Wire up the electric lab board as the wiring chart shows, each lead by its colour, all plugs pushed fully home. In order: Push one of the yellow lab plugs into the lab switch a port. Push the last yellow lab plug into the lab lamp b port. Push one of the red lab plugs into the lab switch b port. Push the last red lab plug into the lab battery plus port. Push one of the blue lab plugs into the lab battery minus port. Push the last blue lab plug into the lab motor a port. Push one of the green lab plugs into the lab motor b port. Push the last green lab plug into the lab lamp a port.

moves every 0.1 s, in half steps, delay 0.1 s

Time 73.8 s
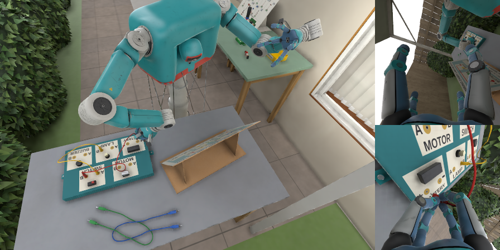C554 R445704374430571501451450571001t500498620i513500621m500513621r494500623e431620348 L589601418414507449456542580126t500573623i573500623m500427623r427500623e610644494

R498498500t500513491i479500486m500478486r525500481
hold
hold
R499502504498500500500
R497510509494500501500
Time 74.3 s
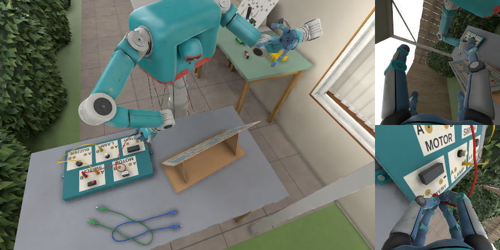C554 R445704374430571501450450571001t500498620i513500621m500513622r494500623e431621348 L589601418414507449456542580126t500573623i573500623m500427623r427500623e610644494

R497512509494500501500
R497508505496500501500
R496504503
R496504503
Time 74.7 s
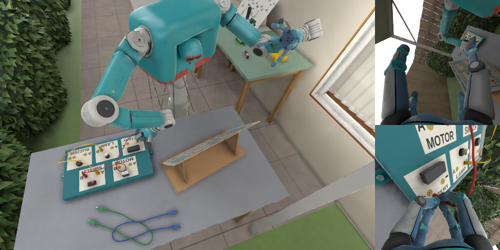C554 R444706376430571499451452573001t500498620i513500621m500513622r494500623e432624348 L589601418414507449456542580126t500573623i573500623m500427623r427500623e610644494

R496504503
R496504501
R496504501
R498504500
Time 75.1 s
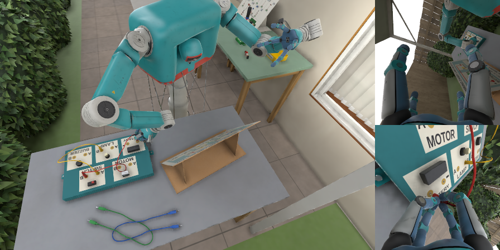C554 R444708376429571499451452573001t500498620i513500621m500513622r494500623e432624348 L589601418414507449456542580126t500573623i573500623m500427623r427500623e610644494

R500504500
R500504500
R500504500t500514490i476500484m500476484r527500478
Rt500517487i473500480m500473480r530500474
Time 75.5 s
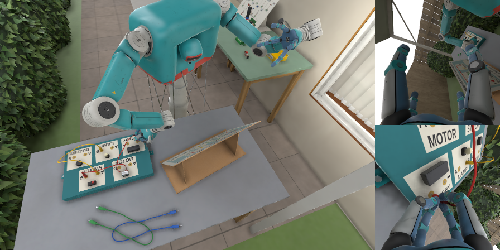C554 R444709376429571499451452573001t500498620i513500621m500513622r494500623e432625348 L589601418414507449456542580126t500573623i573500623m500427623r427500623e610644494

Rt500519485i470500477m500470477r532500470
Rm500470476r533500469
hold
R500504500498500498500
R500508500
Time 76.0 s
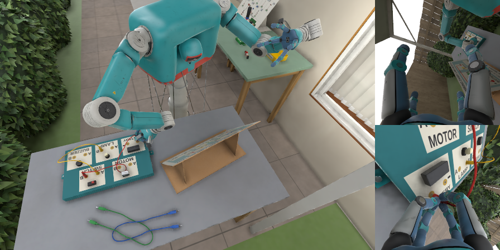C554 R444709376429571499451452573001t500498620i513500621m500513621r494500623e433626348 L589601418414507449456542580126t500573623i573500623m500427623r427500623e610644494

R500512500
R500514500
R498516500
R498516500
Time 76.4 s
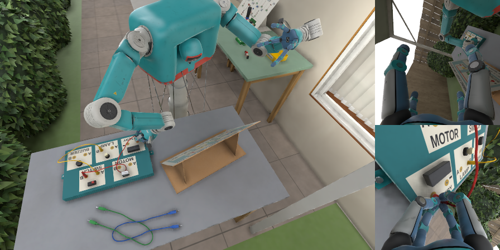C554 R444710376429570498451453573001t500498620i513500621m500513621r494500623e433627348 L589601418414507449456542580126t500573623i573500623m500427623r427500623e610644494

R498512500
hold
hold
R498504500t500517486i473500479m500472479r530500473
R498500500t500508494i486500492m500486492r516500490
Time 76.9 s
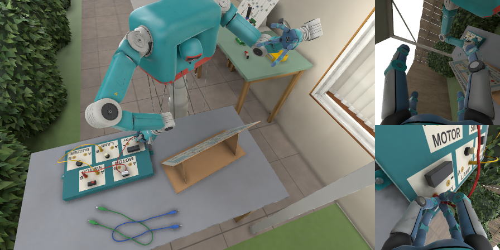C554 R444712376429570498451453573001t500498620i513500621m500513621r494500623e434628348 L589601418414507449456542580126t500573623i573500623m500427623r427500623e610644494

Rt500499500i500500501m500500501r500500501
R498500500t500498500i502500500m500502500r499500500
Rt500497500i503500500m500502500r498500499
Rt500497499i503500499m500503499r497500498
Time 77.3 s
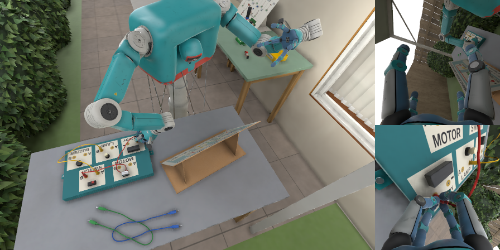C554 R444711376429571498451453573006t500496621i515500622m500515623r491500624e433627348 L589601418414507449456542580126t500573623i573500623m500427623r427500623e610644494

Rt500487501i511500500m500510500r488500499
Rt500486502i513500501m500512500
Rt500488503i512500502m500510501
Rt500493502i503500502m500502501
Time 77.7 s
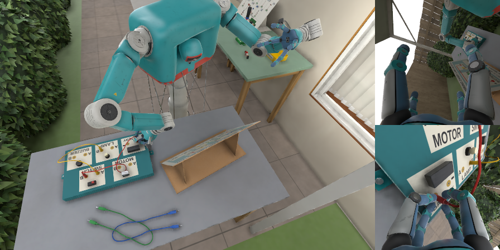C554 R444712376430571498451453573023t500486621i523500622m500522622r484500623e433627348 L589601418414507449456542580126t500573623i573500623m500427623r427500623e610644494

Ri497500501m500497501r495500501
R502496502t500495500r493500501
R506492501t500495501r493500502
R512482502t500495501m500499500r493500502
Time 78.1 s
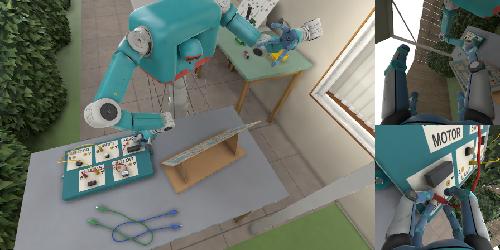C554 R444711376430571498451453573031t500480623i525500623m500524623r480500622e433627348 L589601418414507449456542580126t500573623i573500623m500427623r427500623e610644494

R523466502t500499500r496500501
R533448503r500500499e519474491
R539426502r502500499e518460489
R539410502e515456491
